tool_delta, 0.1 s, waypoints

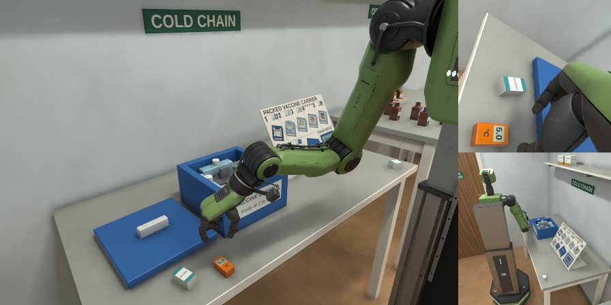R -42 456 559, -4 99 14, -97 0 -26, 26, tips 15 18 124, 15 76 125, 6 43 74, -10 40 65. Base. Camera 548, -1 39 92, 100 4 0

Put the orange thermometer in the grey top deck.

R513497508496493484501t500500500i500500500m500500500r500500500 B500500500
